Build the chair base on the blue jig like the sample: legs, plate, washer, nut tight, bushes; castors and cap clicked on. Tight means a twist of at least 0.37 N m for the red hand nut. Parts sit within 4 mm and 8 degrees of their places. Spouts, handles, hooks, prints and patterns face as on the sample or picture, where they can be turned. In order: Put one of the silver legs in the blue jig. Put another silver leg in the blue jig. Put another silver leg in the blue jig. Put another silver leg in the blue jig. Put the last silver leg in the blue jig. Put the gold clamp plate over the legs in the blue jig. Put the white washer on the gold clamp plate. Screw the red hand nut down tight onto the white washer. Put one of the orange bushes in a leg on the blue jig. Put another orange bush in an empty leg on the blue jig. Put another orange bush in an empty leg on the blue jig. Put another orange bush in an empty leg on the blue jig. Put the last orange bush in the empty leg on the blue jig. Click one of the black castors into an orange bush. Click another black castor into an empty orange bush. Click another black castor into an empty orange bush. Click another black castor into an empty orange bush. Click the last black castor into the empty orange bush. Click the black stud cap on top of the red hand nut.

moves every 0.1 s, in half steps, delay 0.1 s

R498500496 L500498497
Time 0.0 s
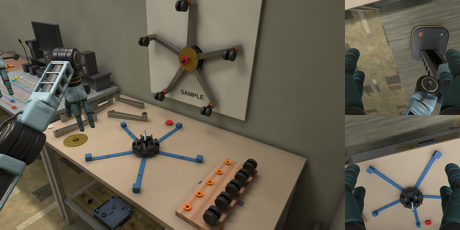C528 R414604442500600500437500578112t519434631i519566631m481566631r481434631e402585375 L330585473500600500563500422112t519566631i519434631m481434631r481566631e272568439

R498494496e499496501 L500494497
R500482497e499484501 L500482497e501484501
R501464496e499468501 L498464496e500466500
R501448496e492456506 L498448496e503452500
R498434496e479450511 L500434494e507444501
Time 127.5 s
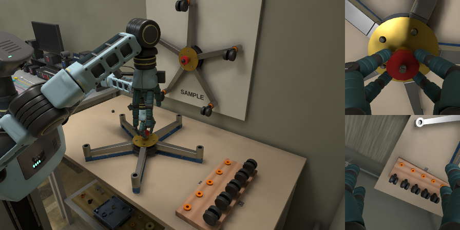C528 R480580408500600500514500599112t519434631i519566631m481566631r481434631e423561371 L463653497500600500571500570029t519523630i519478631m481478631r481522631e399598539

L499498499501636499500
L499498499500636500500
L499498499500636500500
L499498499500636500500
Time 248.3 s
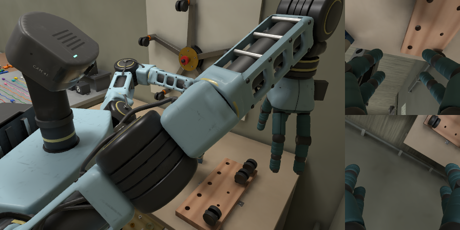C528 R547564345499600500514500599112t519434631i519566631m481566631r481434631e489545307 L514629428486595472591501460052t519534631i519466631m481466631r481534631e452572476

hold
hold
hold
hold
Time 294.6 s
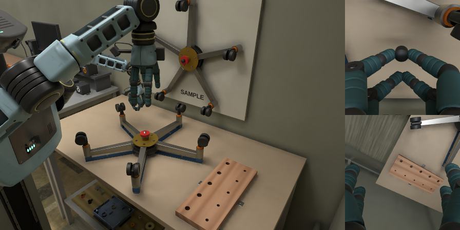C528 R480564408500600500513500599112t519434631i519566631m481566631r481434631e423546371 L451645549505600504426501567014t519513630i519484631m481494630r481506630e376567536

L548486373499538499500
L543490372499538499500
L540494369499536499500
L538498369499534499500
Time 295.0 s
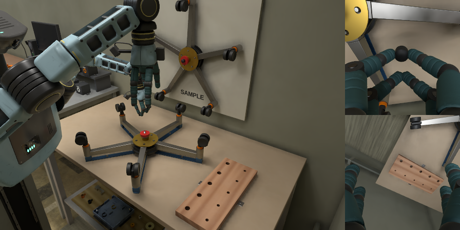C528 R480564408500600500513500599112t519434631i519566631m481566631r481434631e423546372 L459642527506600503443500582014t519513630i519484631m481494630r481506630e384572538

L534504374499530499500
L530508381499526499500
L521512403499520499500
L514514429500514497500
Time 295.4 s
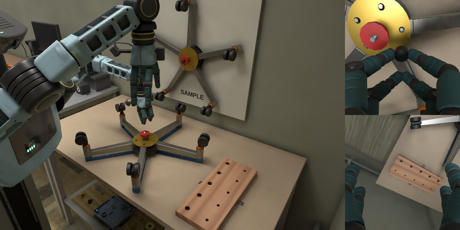C528 R480564408500600500513500599112t519434631i519566631m481566631r481434631e423546372 L465643506506600502458501591014t519513630i519484631m481494630r481506630e395581539

L505510459
L501504482499504499500
hold
hold
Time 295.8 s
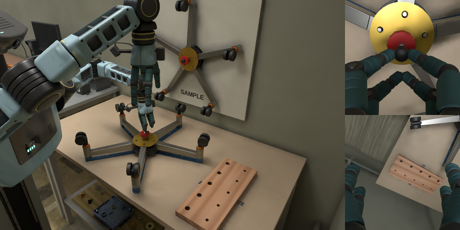C528 R480564408500600500513500599112t519434631i519566631m481566631r481434631e423546372 L467645499507600502462501593014t519513630i519484631m481494630r481506630e398584539

hold
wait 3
L497500500
hold
hold
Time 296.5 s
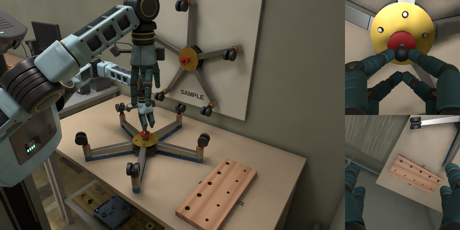C528 R480564408500600500513500599112t519434631i519566631m481566631r481434631e423546372 L467645500507600501462502593014t519513630i519484631m481494630r481506630e398583539

L499498499
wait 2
L500502497501500499500
L500508497
L500510497
L497510497
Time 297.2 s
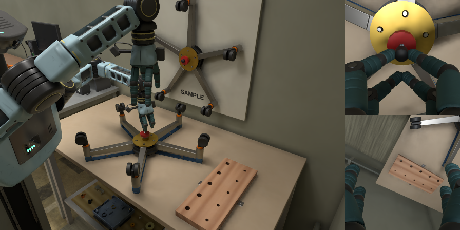C528 R480564408500600500513500599112t519434631i519566631m481566631r481434631e423546372 L467646499508600502463501593014t519513630i519484631m481494630r481506630e398584539

L497508497
L497508497
hold
hold
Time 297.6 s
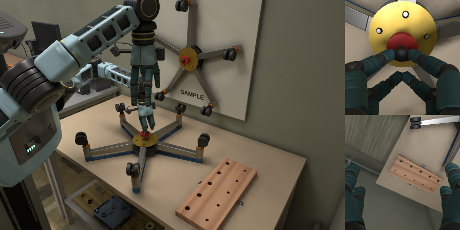C528 R480564408500600500513500599112t519434631i519566631m481566631r481434631e423546372 L467648499508600502463501593014t519513630i519484631m481494630r481506630e399584539

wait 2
L499500499t500483492i500528486m500523485r500477485
L499502499i500527486
L499504499t500494498i500509497m500508496r500492496
Lt500502500i500498500m500498500r500502500
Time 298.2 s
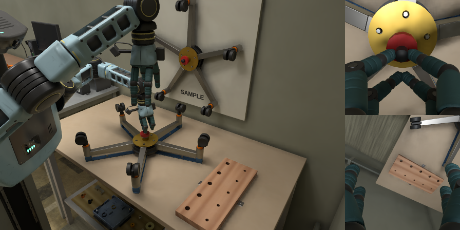C528 R480564408500600500513500599112t519434631i519566631m481566631r481434631e423546372 L467648499508600502462501593013t519513630i519484631m481495630r481505630e399584539

Lt500504500i500496500m500496500r500504500
L499496499t500505500i500495500m500495500r500505500
L497488497501500501500t500507500i500493500m500488501r500512501
L498480496503500503500t500497500i500504500m500502501r500498501
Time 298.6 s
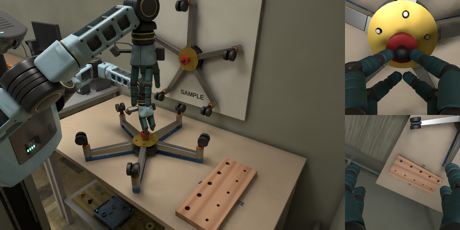C528 R480564408500600500513500599112t519434631i519566631m481566631r481434631e423546372 L467649499508600502462501593022t519518630i519480631m481490630r481510630e399584539

L498476496t500496501i500504500m500503501r500497501
L500478497m500504500r500496500
L499484499t500496500i500504500m500505500r500495500
L497490497t500494500i500504500m500505500r500495500
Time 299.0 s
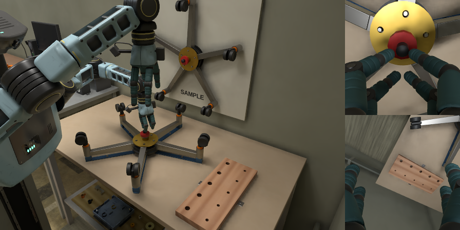C528 R480564408500600500513500599112t519434631i519566631m481566631r481434631e423546372 L467645499507600503462500593017t519515631i519482631m481490631r481510631e399585539

L497496497i500504500r500495500
L497500497t500495500i500504500m500503500
L499504499t500495500i500504501
L499506499t500495500i500504500
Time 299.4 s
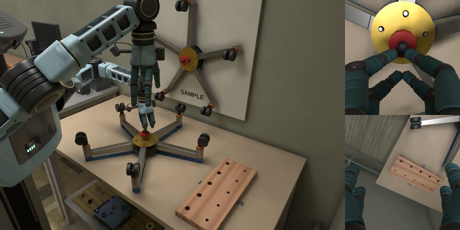C528 R480564408500600500513500599112t519434631i519566631m481566631r481434631e423546372 L467645499506600503462500593006t519509631i519487631m481493632r481507632e400585539

L499510499i500505500
L497514497i500506500
L497518497i500505500
L497522497i500502499m500504498r500497498
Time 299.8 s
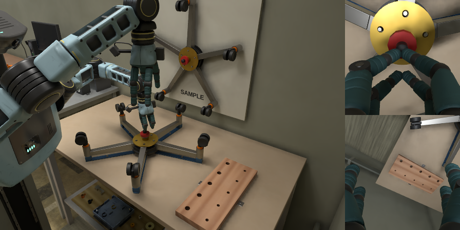C528 R479564408500600500513500599112t519434631i519566631m481566631r481434631e423546372 L467646499506600503462500593000t519506631i519491632m481493632r481507632e400585539

L500524497t500493497i500508496m500511495r500489495
L500526497
L500526497
L500528497t500494498
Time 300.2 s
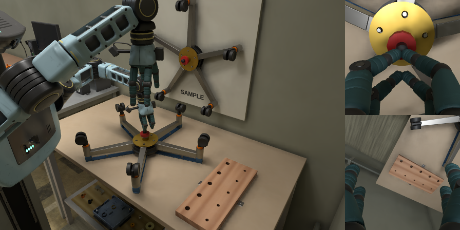C528 R479564408500600500513500599112t519434631i519566631m481566631r481434631e423546372 L467646499506600503462499593000t519506630i519491631m481494631r481506631e400586539

hold
hold
hold
L498520496
L498514496
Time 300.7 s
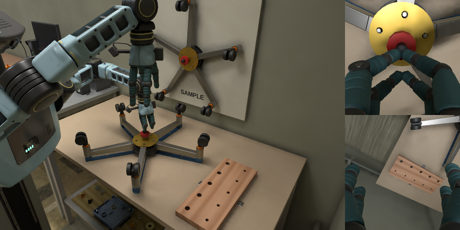C528 R479564408500600500513500599112t519434631i519566631m481566631r481434631e423546372 L467646499506600503463500593000t519506630i519491631m481494631r481506631e400586539

L498508496
L498504496m500509496r500491496
L498498496t500499499i500504498m500504497r500496497
L498494496t500509500i500495499m500493499r500507499
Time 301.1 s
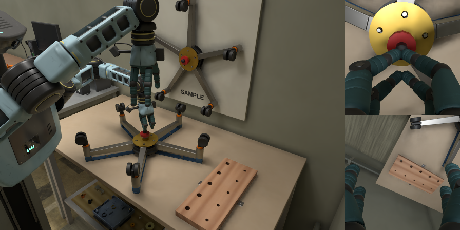C528 R479564408500600500513500599112t519434631i519566631m481566631r481434631e423546372 L467646499505600503463499593000t519505630i519492631m481494631r481506631e400586539

L498492496t500514501i500489501m500486500r500514500
Lt500513501i500488501r500513500
L497496497
L499502499m500496500
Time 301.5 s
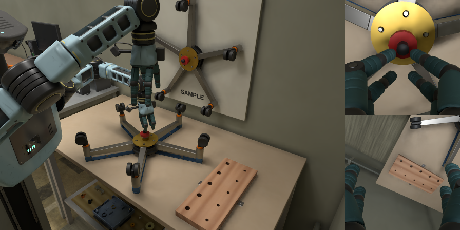C528 R480564408500600500513500599112t519434631i519566631m481566631r481434631e423546372 L467645499506600503463500593022t519519631i519481631m481481631r481519631e400585539

L499508499r500502500
L499512499
L499514499
L499514499t500495500i500505500m500505500r500496500
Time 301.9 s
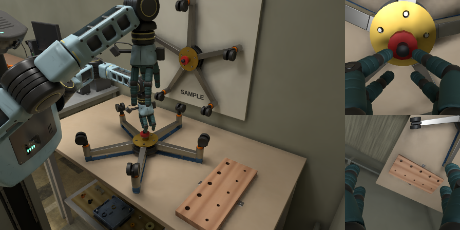C528 R480564408500600500513500599112t519434631i519566631m481566631r481434631e423546372 L467647499506600503462500593024t519520631i519480631m481480631r481520631e400585539

L497512497
L496508499t500495500i500505500m500505500r500496500
Lt500499500i500505500m500505500r500496500
Li500501500m500505500r500496500
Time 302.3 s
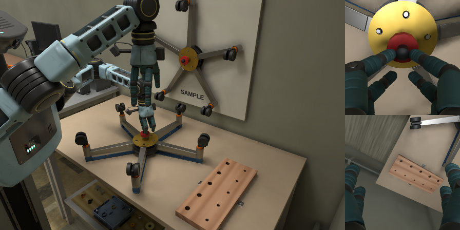C528 R480564408500600500513500599112t519434631i519566631m481566631r481434631e423546372 L467649499506600503462500593016t519516631i519484631m481485631r481516631e400585539

Lt500501500m500505500r500496500
Lm500505500r500496501
L499500499m500505500r500496501
L499500499m500505500r500495500
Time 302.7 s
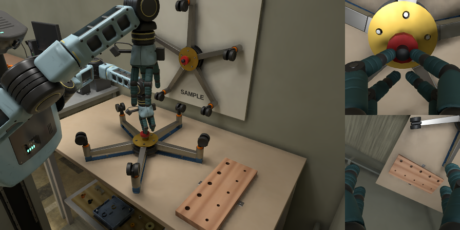C528 R480564408500600500513500599112t519434631i519566631m481566631r481434631e423546372 L467649499506600503462500593017t519517631i519484631m481491631r481511632e400585539

Lm500505500r500494500
Lt500498499i500502499m500502499r500498499
Lt500494498i500509497m500507496r500493496
Lt500490496i500515494m500512493r500487493
L499496499t500489496i500517493m500515492r500485492
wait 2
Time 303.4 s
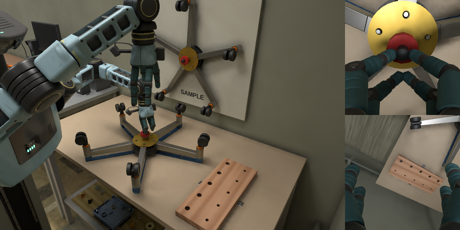C528 R480564408500600500513500599112t519434631i519566631m481566631r481434631e423546372 L467649499506600503462500593014t519515630i519485631m481496630r481507630e400586539

hold
L497494497t500495498i500509497m500507497r500493497
L497490497t499500500i500499500m500499500r500500501
L497474497t500502500i500498500m500498500r500502500
L494454500t500504500i500496500m500496500r500504500
L486428509t500507500i500493500m500487500r500512500
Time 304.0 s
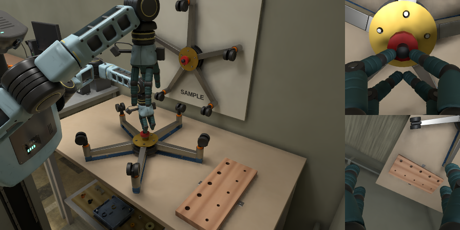C528 R480564408500600500513500599112t519434631i519566631m481566631r481434631e423546372 L467645499507600503462500593018t518517631i519483631m481493630r481509631e399585539

L477406522499500501500t500504500i500496500
L458398540499500504500t500514500i500486500m500478500r500520500e448460504
L440402557496500507500t500511500m500482500r500516500
L427410566498500509500r500512500
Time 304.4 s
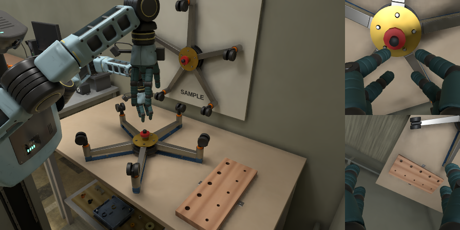C528 R480564408500600500513500599112t519434631i519566631m481566631r481434631e423546371 L462629505505600502462500593043t518530631i519471631m481473631r481527631e391578539

L425420567498500509500t500503500m500494500
L436434555498500509500
L454452539
L473472521
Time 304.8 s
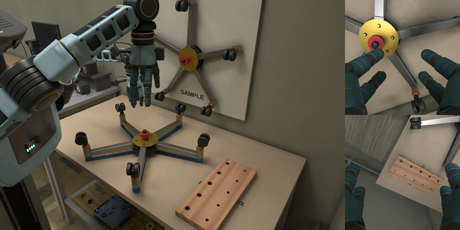C528 R479564408500600500513500599112t519434631i519566631m481566631r481434631e423546371 L451618515501600500462500593049t518533631i519467631m481467631r481532631e378571538

hold
hold
hold
hold
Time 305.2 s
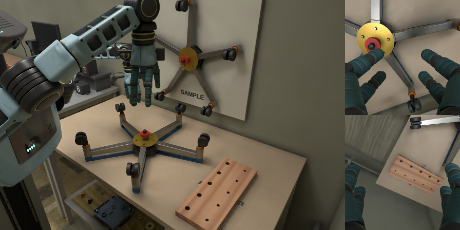C528 R480564408500600500513500599112t519434631i519566631m481566631r481434631e423546371 L450616516500600500462500593049t518533631i519467631m481467631r481532631e376570537

hold
hold
hold
hold
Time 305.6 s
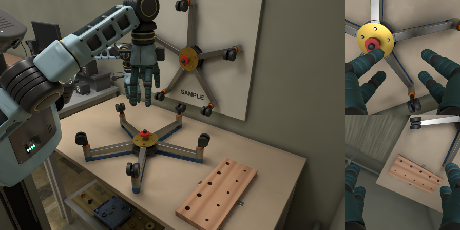C528 R480564408500600500513500599112t519434631i519566631m481566631r481434631e423546371 L450616516500600500462500593049t518533631i519467631m481467631r481532631e376570537

hold
hold
hold
hold
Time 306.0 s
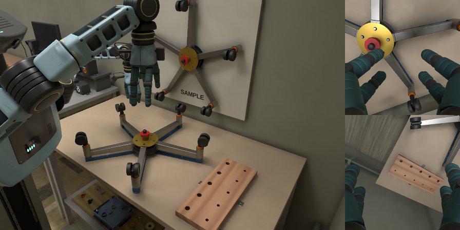C528 R480564408500600500513500599112t519434631i519566631m481566631r481434631e423546371 L450616516500600500462500593049t518533631i519467631m481467631r481532631e376570537

done
